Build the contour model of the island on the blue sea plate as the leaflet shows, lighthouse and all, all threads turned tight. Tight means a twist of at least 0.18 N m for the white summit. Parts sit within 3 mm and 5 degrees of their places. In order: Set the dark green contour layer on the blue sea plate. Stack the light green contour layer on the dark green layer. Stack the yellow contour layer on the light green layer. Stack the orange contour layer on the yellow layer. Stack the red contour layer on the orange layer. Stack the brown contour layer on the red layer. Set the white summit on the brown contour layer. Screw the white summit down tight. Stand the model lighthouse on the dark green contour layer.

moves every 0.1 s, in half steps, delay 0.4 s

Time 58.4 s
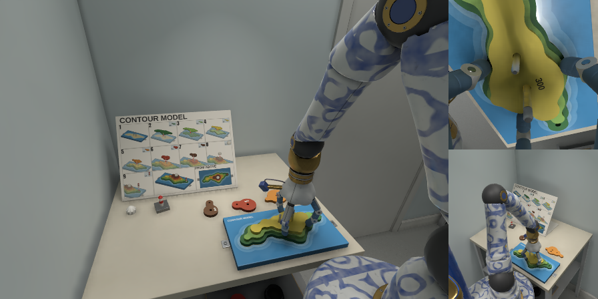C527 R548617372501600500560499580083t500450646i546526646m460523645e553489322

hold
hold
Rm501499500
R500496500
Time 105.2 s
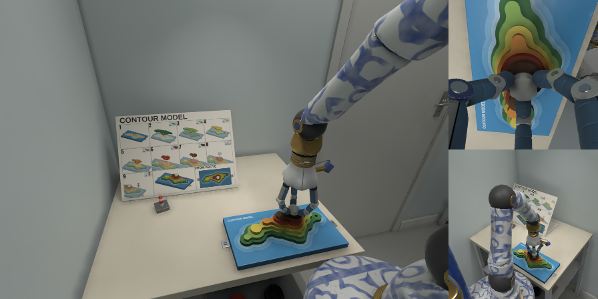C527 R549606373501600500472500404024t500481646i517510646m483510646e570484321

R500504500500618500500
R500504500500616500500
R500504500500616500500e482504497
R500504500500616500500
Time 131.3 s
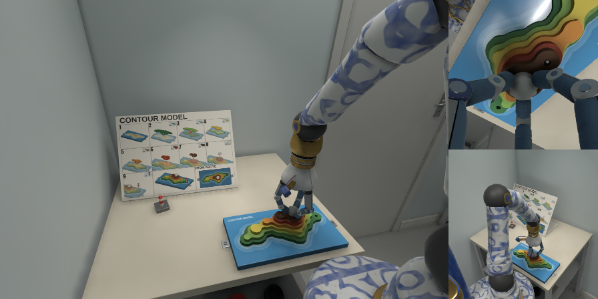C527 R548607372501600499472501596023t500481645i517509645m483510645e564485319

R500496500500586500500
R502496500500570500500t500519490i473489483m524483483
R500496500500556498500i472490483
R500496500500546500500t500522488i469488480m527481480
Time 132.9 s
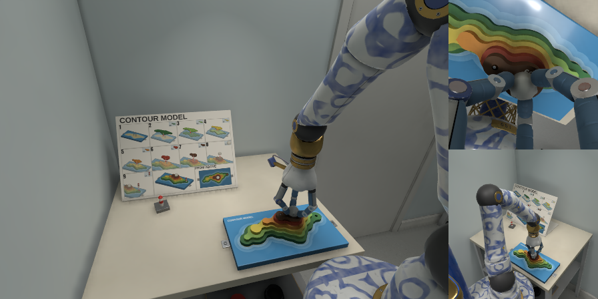C527 R548607373501600500599499516023t500481645i518507645m485512645e556486316

R500496500500526500500
R500496500500526500500
R500496500500526500500i463493476m526473475
R500496500500526500500
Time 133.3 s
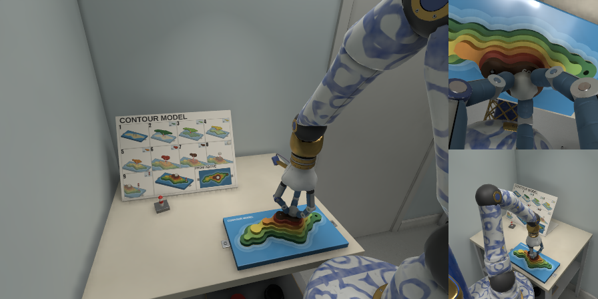C527 R548607373501600500600499502023t500481645i518507645m485512645e555487315

R500496500500528500500i462494477m526471475e489504491
R500496500500528500500
R500496500500524500500
R500496500500516500500t501524486i462495476m523469475
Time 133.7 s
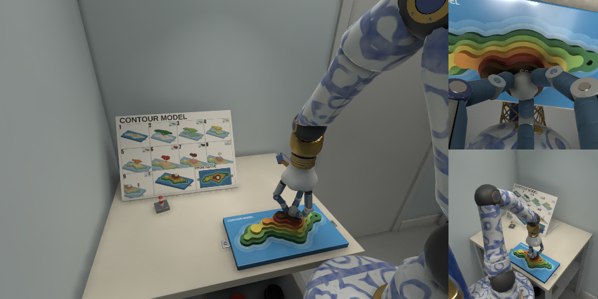C527 R548607373501600500598499482023t500481645i519507645m485513645e554487314

hold
hold
Rt501519491i472490483m520476482
Rt500507497i490498496m507492496
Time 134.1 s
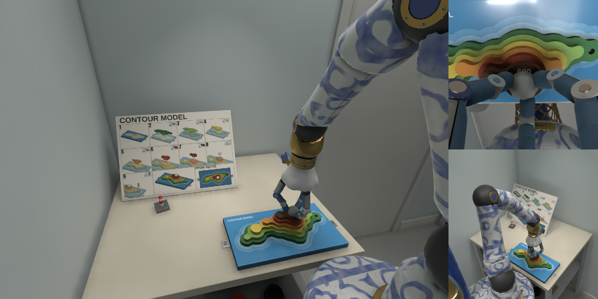C527 R548607372501600500595499468022t500481645i517510646m487513645e552488313

Rt500499500i501500500m499500500
Rt500499500m499500500
Rt500498500i501501500m498500500
Rt500498499m498499499
Rt500498499i502502499m498499499
hold
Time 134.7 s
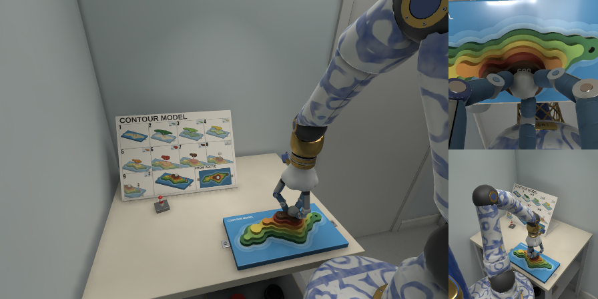C527 R548606373501600500595499467027t500479646i519510646m485516646e552488313

Rt500500501i501501500
Rt500501500
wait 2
R500478500
R496460502t500499502i499499501m497496502
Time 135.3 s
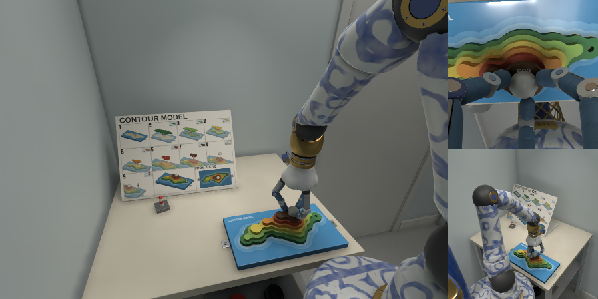C527 R548606373501600500594499467031t500477645i521512646m483515645e552488313

R478460505506500506500t500502500i494497498m502494499
R451472511511496511500t500512495i482489491m515487492
R421486519517492517500t500499501i500500501m499500501
R398494526523488523500t500496502m494503503
R386498527525484524500
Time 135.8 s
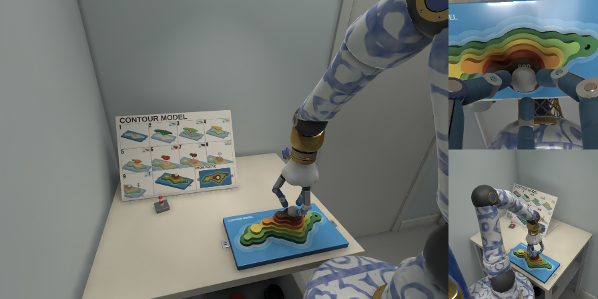C527 R547601373500600500594500467030t500477646i520512646m481513646e556486310

R380500529525478522500
R380502529525474520500i502501500
R382504531527470518500
R380506531527466514500
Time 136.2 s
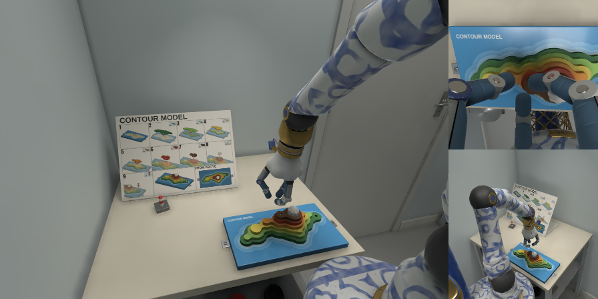C527 R532599377489599511595514473022t500479646i515509645m485509645e557485309

R378508531528464508500
R376510531528458504500
R378510529528454502500
R380512531528452498500
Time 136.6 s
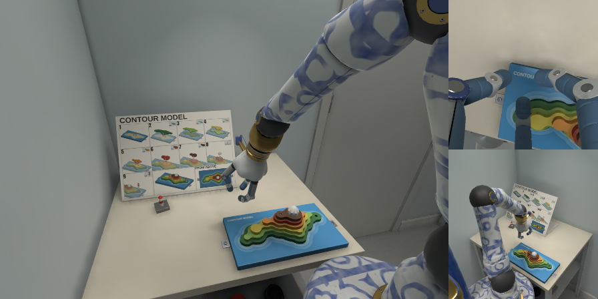C527 R504599385472592527595530498030t500477646i520511647m480511647e548490313

R380514531528450494500
R382516529529448492500
R388516529529446490500
R404516526525450487500
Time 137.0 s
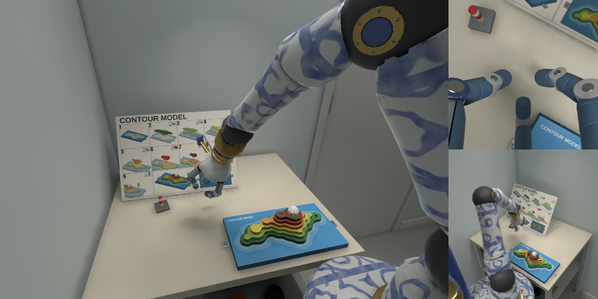C527 R478601392462586533590527533030t500477646i520511647m480511647e536498319

R423514521521458489500
R445510515514470493500
R465508510510480497500
R484504505
